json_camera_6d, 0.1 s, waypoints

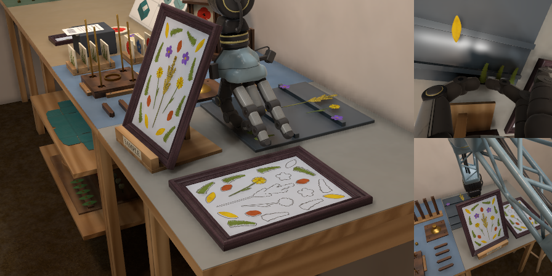R 76 -23 1280, 11 94 33, 53 23 -82, 9, tips 0 -18 157, 30 118 163, 0 15 160, -30 119 161. Camera 560, -4 -90 -44
{"arm": {"position": [0.076, -0.023, 1.280], "rotation": [0.844, -0.262, 0.467, 0.525, 0.233, -0.819], "gripper": 0.009, "thumb": [0.000, -0.018, 0.157], "index": [0.030, 0.118, 0.163], "middle": [0.000, 0.015, 0.160], "ring": [-0.030, 0.119, 0.161]}}

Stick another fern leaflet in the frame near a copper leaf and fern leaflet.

{"arm": {"position": [0.076, -0.026, 1.279], "rotation": [0.846, -0.264, 0.464, 0.523, 0.238, -0.818], "gripper": 0.007, "thumb": [0.000, -0.017, 0.157], "index": [0.030, 0.121, 0.160], "middle": [0.000, 0.013, 0.159], "ring": [-0.030, 0.119, 0.161]}}
